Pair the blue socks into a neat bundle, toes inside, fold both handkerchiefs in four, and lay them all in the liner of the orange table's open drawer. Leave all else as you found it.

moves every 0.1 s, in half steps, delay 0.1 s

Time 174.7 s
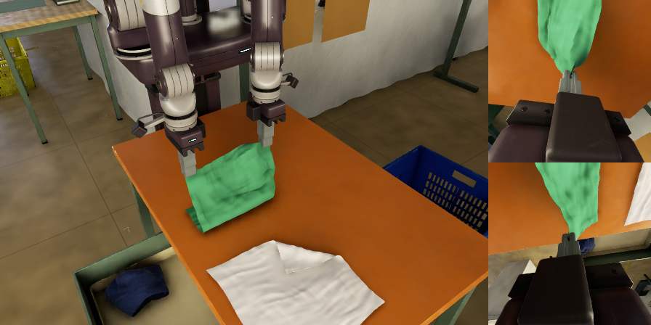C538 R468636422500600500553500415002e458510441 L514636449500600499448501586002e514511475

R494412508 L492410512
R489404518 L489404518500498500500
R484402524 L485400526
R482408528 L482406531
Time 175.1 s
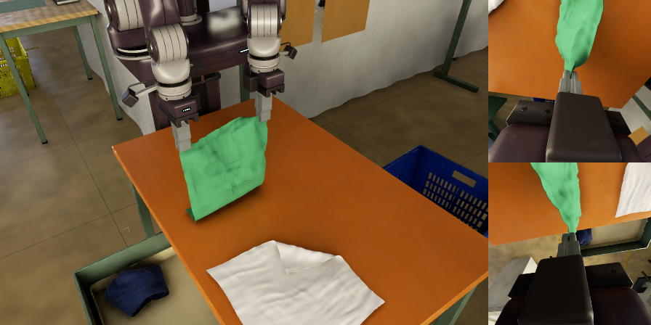C538 R467620423500600499553499415002e453499451 L512619451500600499447501585002e513501485

R485422526 L484420527503500500500
R490440519e485454529 L488440520e499482533
R495468510 L495468510e499486527
hold
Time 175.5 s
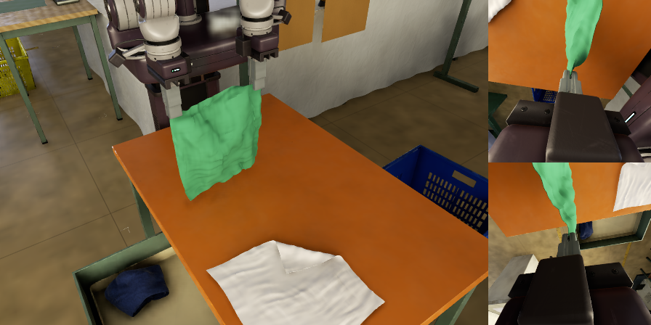C538 R463603428500600499553499415002e446489464 L509603457500600500446500584002e512491499

hold
hold
hold
hold
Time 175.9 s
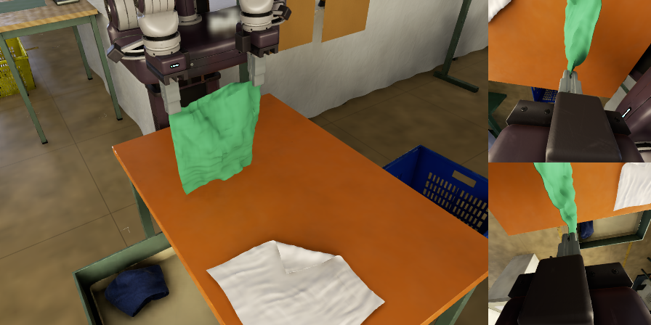C538 R463602428500600500553500415002e446488465 L509601456500600500446500584002e512491501

hold
hold
hold
hold
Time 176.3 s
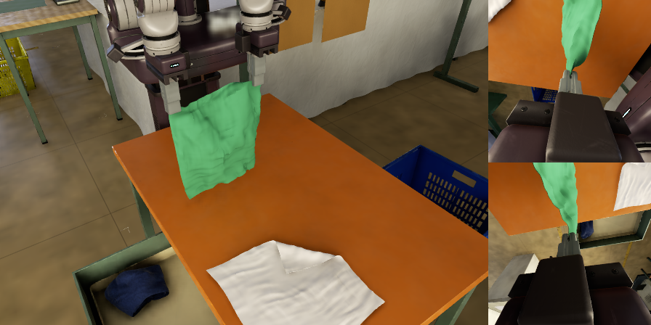C538 R463602428500600500553500415002e446488465 L509601456500600500446500584002e512491501

hold
hold
hold
hold
